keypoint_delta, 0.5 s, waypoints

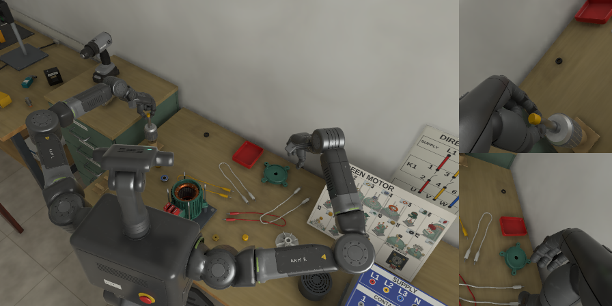R 266 875 756, 0 100 0, -27 0 96, 44, tips 15 17 124, 21 76 125, 4 76 125, -12 77 121, -28 79 109. L -296 1031 1102, 0 100 0, -81 0 -59, 0, tips 15 -38 123, 16 -59 125, 7 -45 63, -10 -43 56, -22 -42 51. Base. Camera 1225, 4 75 66, 100 -5 0

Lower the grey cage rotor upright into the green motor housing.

R500500499501500496499499504t500499500i500500500m500501500r500499500l500500500 L500476500500500500500500500t506459475i510545469m500500500r500500500l500500500
